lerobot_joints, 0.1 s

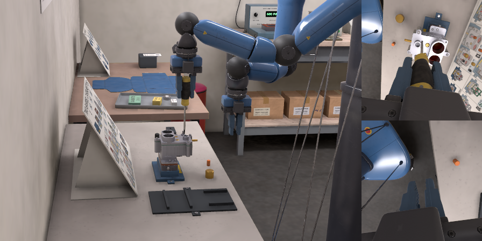R joints -25 -2 105 0 -103 -45, 388 -71 133, 0 -1 -100, 94 -33 0, 14. L joints -29 41 69 0 -110 102, 586 -66 285, 0 0 -100, 96 -29 0, 31. Torso joints 840. Base. Camera 1401 1511 746, -43 -85 -30, -89 45 2
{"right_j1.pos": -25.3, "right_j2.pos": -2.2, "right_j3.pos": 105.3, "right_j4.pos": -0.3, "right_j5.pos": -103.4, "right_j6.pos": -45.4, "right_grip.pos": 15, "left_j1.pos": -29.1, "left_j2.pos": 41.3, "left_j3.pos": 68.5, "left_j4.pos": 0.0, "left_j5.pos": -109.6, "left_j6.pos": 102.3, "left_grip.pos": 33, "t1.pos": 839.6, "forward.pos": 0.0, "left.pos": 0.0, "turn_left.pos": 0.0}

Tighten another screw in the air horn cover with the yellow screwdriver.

{"right_j1.pos": -25.4, "right_j2.pos": -2.2, "right_j3.pos": 105.4, "right_j4.pos": -0.3, "right_j5.pos": -103.5, "right_j6.pos": -45.3, "right_grip.pos": 15, "left_j1.pos": -28.7, "left_j2.pos": 40.2, "left_j3.pos": 70.1, "left_j4.pos": -0.1, "left_j5.pos": -110.2, "left_j6.pos": 128.3, "left_grip.pos": 0, "t1.pos": 839.6, "forward.pos": 0.1, "left.pos": 0.0, "turn_left.pos": 0.0}
